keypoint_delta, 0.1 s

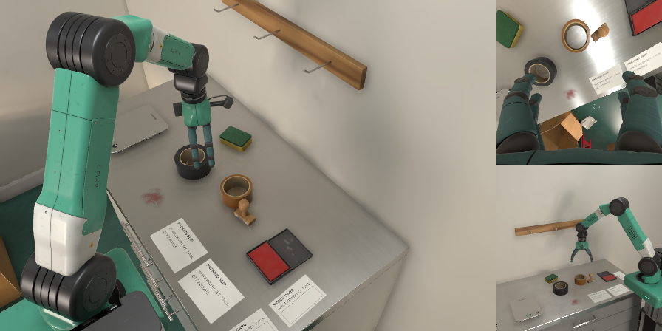R -154 756 797, 0 100 -1, 14 -1 -99, 126, tips 18 -74 147, 18 74 147, -18 74 147, -18 -74 147. Camera 1002, -3 73 69, 100 5 0

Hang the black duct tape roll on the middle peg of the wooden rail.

R482541540481499498520501507i500500500m500500500r500500500
